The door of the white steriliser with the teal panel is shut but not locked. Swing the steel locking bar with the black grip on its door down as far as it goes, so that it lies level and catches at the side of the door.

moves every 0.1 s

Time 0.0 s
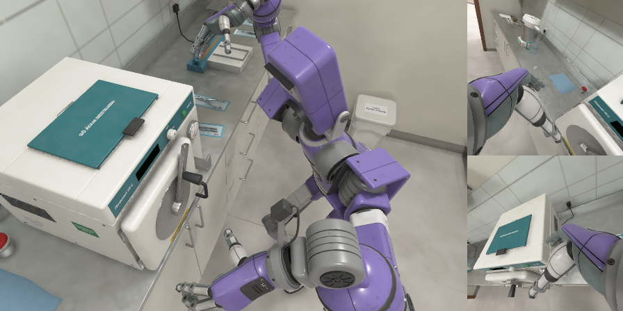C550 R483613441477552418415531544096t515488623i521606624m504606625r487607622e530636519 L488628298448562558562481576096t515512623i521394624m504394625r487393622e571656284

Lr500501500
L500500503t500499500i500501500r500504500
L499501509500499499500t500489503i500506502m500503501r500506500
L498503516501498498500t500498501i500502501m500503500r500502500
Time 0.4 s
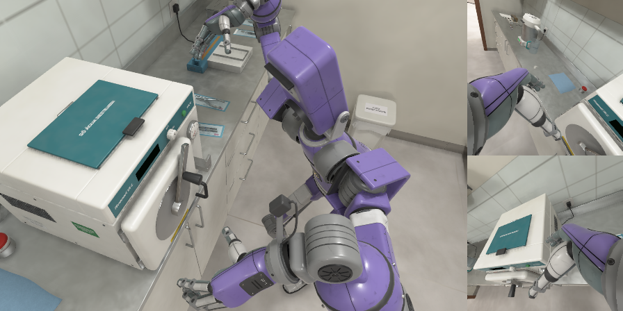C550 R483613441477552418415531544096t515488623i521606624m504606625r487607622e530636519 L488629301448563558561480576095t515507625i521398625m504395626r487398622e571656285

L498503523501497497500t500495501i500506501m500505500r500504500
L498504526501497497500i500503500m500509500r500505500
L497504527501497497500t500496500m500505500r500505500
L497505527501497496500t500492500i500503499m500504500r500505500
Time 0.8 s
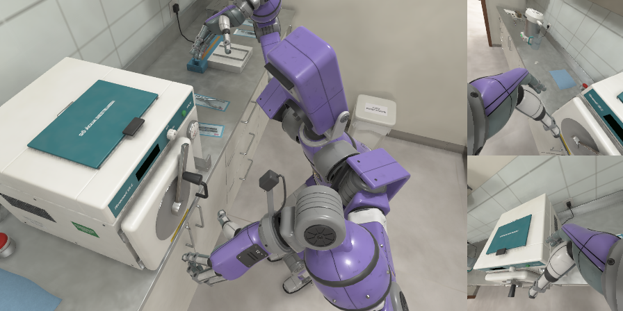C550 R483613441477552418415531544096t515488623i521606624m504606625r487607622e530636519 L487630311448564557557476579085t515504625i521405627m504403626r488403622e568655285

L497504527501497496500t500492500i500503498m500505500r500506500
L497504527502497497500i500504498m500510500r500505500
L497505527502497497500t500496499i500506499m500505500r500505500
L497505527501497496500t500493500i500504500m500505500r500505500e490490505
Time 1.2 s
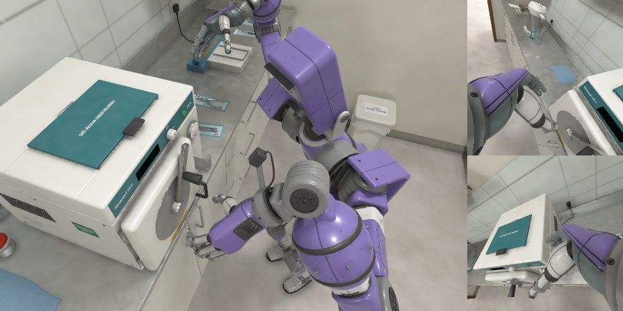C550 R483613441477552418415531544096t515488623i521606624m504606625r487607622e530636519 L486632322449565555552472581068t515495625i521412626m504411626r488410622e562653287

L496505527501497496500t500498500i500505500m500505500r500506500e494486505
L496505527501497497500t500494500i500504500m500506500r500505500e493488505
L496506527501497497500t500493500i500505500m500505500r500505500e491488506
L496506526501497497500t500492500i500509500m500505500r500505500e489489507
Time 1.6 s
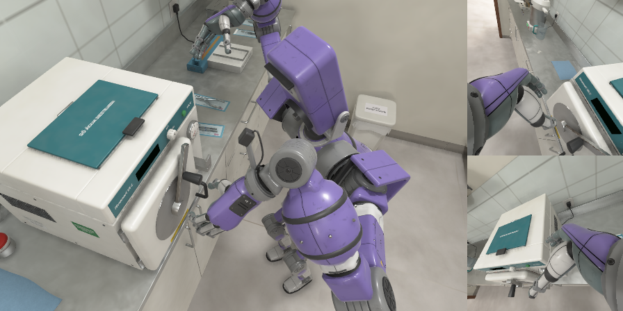C550 R483613441477552418415531544096t515488623i521606624m504606625r487607622e530636519 L484635334449567554546469583054t515487625i521417626m504417626r488417622e559648289

L496507526501497496500t500493500i500505500m500506500r500505500e489487508
L495507526502497496500t500492500i500505500m500510500r500509500e491486508
L495507525501497497500t500496500i500506500m500506500r500505500e493485508
L495509525501497497500t500496500i500511500m500506500r500508500e491485510
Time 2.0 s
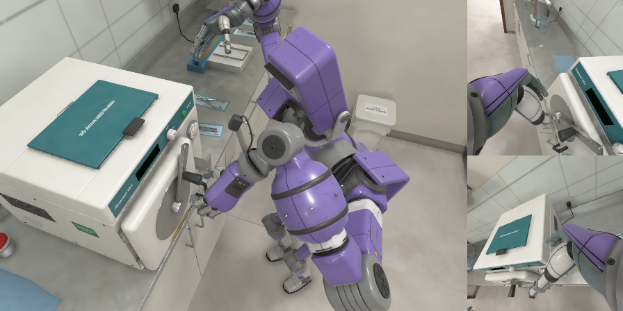C550 R483613441477552418415531544096t515488623i521606624m504606625r487607622e530636519 L482638344450569553541465584038t515480625i521426626m504427626r488425622e555642293

L494509525501497497500t500495500i500506500m500506500
L493510525502497497500t500494500i500506500m500506500r500510500
L492511524501497496500t500493500i500506500m500506500r500505500
L492512522501497496500t500493500i500506500m500506500r500505500
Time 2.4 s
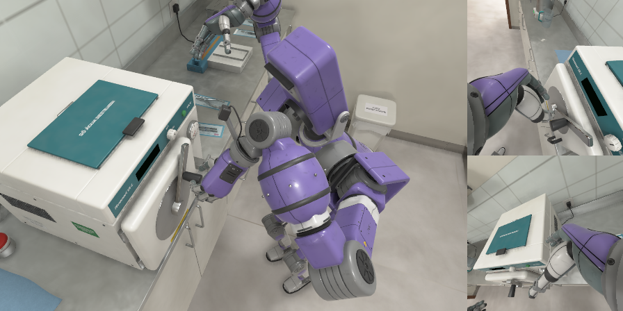C550 R483613441477552418415531544096t515488623i521606624m504606625r487607622e530636519 L479642354451570552535462585023t515472625i521435626m504434626r488434622e548638298

L491512519501498497500t500494499i500506499m500506499r500505500
L492511514501498498500t500495498i500503499m500502499r500506500
L494508509501498499500t501488496i500507498m500503498r500504500
L497505504t500498500i500501500m500502500
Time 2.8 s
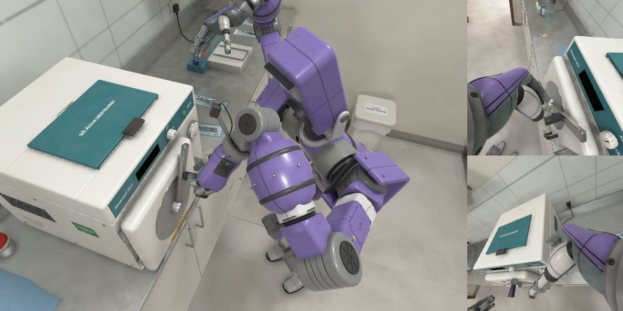C550 R483613441477552418415531544096t515488623i521606624m504606625r487607622e530636519 L476646359451571551532460586010t516465623i521441624m504438624r488440622e543638301

Lt500497499i500501500m500501500
Lt501488496i500507498m500504499
Lt499503502i500499501m500501501
L500500501t500499500i500501500m500501500
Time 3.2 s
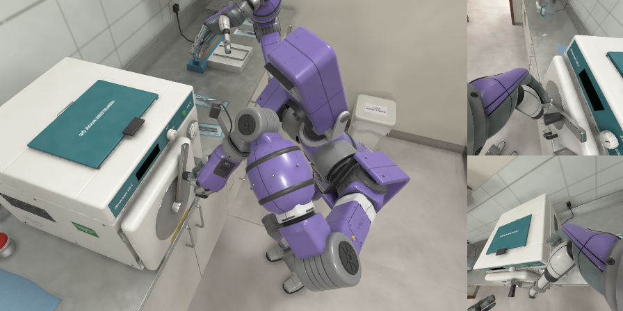C550 R483613441477552418415531544096t515488623i521606624m504606625r487607622e530636519 L476647360451571551532460586003t515460623i521443625m504441625r488440622e542638301

L497504503t499508502i500496501m500499501
L493510506t500505501
L488517510500500499500
L485521514t500502501
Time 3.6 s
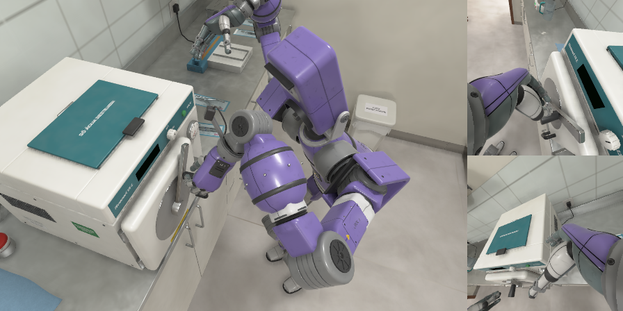C550 R483613441477552418415531544096t515488623i521606624m504606625r487607622e530636519 L473652363452571551531459586010t515466624i521441625m504441625r488440622e540639303

L486520514501500500500
L490515510
L496511510499500501500
L502508514495500502500e494494508
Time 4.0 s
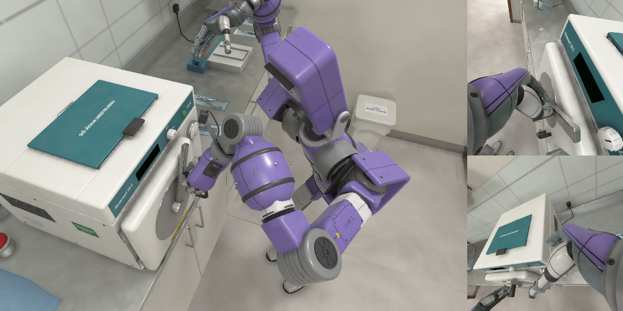C550 R483613441477552418415531544096t515488623i521606624m504606625r487607622e530636519 L469658367451571551532460586010t515466625i521440625m504441625r488439622e535642305

L505509520492500503500
L507512525491500503500
L507516525491500503500
L506519524491501503500r500504499
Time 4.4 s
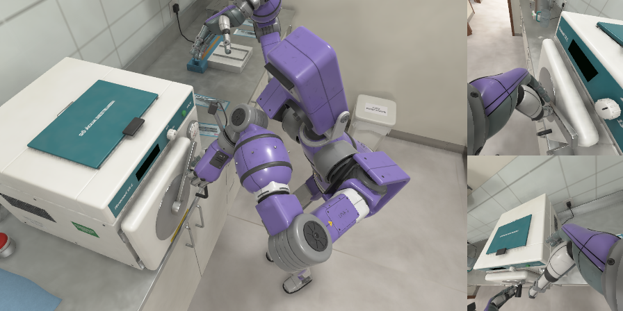C550 R483613441477552418415531544096t515488623i521606624m504606625r487607622e530636519 L472662375448575541533474591010t515466625i521440625m504441625r488437622e531639311

L505522522490500503500
L504523521491500503500r500505499e488492520
L504523519491500504500e492486520
L504524516491500504500r500506498e491489521
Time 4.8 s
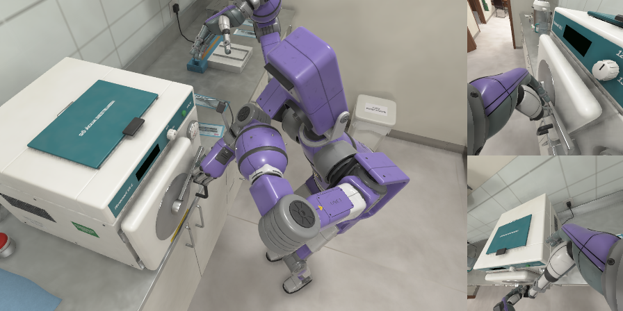C550 R483613441477552418415531544096t515488623i521606624m504606625r487607622e530636519 L473671382444577530534489593010t515466625i521440625m504441625r487437622e526635319

L503524514491500503500r500507498e489495520
L502523511493500502500
L501518508495500502500r500508498
L501513505497500501500
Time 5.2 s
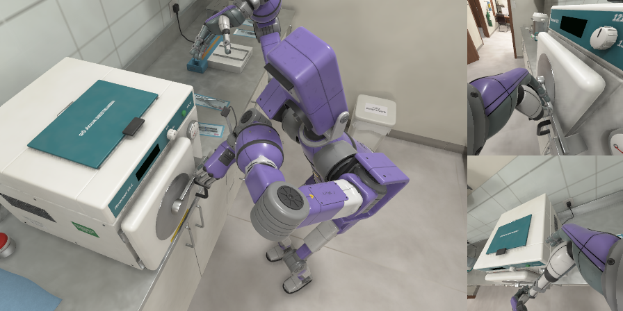C550 R483613441477552418415531544096t515488623i521606624m504606625r487607622e530636519 L474678385441577522534500594010t515466625i521440625m504441625r487438622e522634326

L501508503498500500500r500508498
Lr500508498
L500507504
hold
Lm500499500r500507498
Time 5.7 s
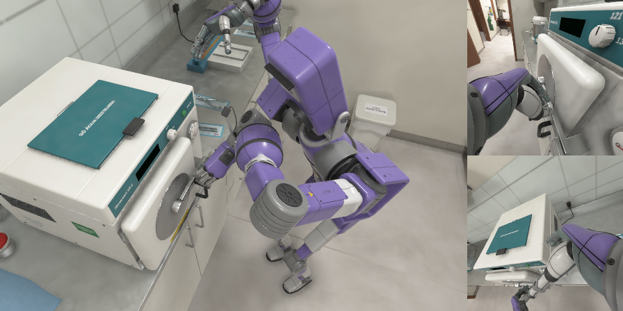C550 R483613441477552418415531544096t515488623i521606624m504606625r487607622e530636519 L474679385440578520534502594010t515466625i521440625m504441625r488439621e522634327

L504500501t500506500i500494500m500493500r499501499
L509490497501500500500t500508500i500491500m500491500r499499499
L517478488500500501500t500505500i500495500m500495500
L524469478t500503500i500497500m500497500r500494501e524484478
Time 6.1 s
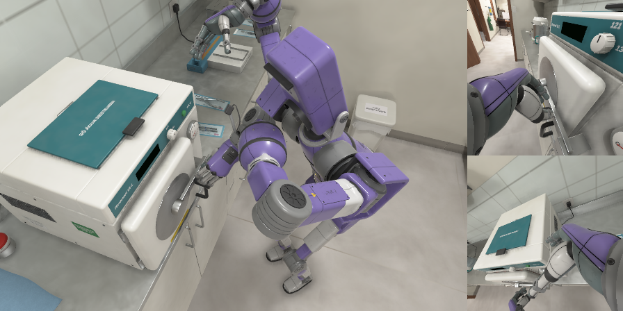C550 R483613441477552418415531543096t515488623i521606624m504606625r487607622e530636519 L477675383440578520535502594024t515472625i521433625m504433625r487439620e524632325

L527470470t500504500i500496500m500496500r501491501e531485470
L524475468t500510500i500491500m500491500r501488501
L517483472t500514500i500487500m500487500r501488500
L512489478t500517500i500484500m500484500r500486500
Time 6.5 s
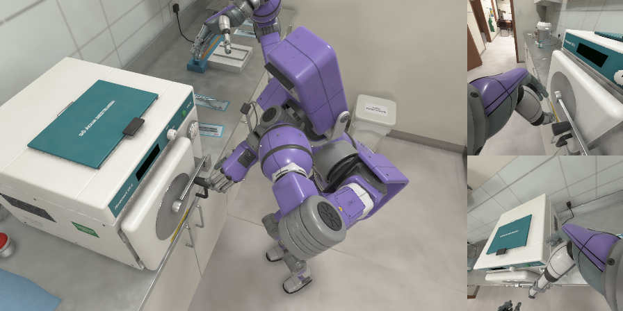C550 R483613441477552418415531543096t515488623i521606624m504606625r487607622e530636519 L487664371440577521535502594042t515482625i521424625m504424625r488426622e536628313

L507494487t500518500i500483500m500483500r500484500
Li500488500m500488500r500485500
hold
L499500500
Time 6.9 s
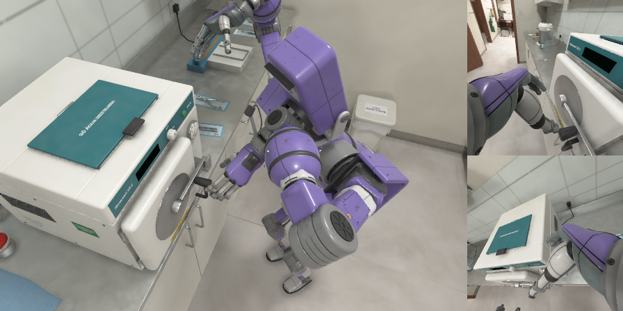C550 R483613441477552418415531543096t515488623i521606624m504606625r487607622e530636519 L488663368440578520535502594076t515499625i521407625m504407625r488407622e540628310

hold
hold
hold
hold
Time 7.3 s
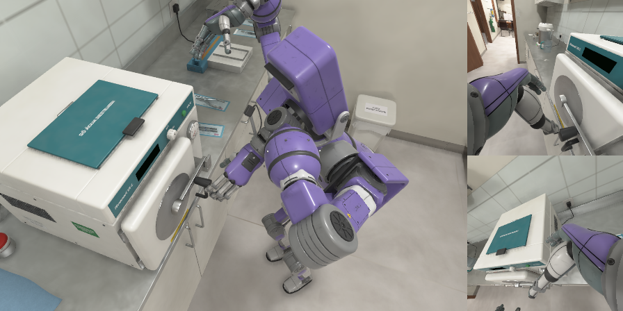C550 R483613441477552418415531544096t515488623i521606624m504606625r487607622e530636519 L488663368440578520535502594078t515500625i521407625m504407625r488406622e540628310

hold
hold
hold
hold
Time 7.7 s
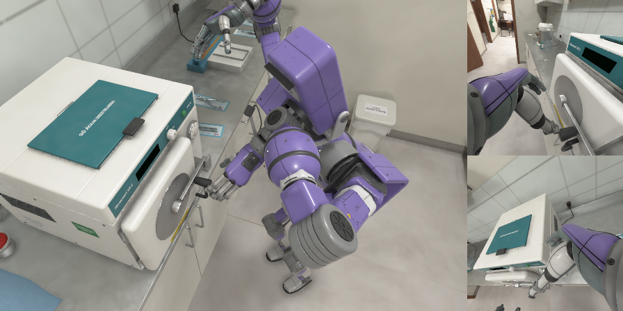C550 R483613441477552418415531544096t515488623i521606624m504606625r487607622e530636519 L488663368440578520535502594078t515500625i521407625m504407625r488406622e540628310

done
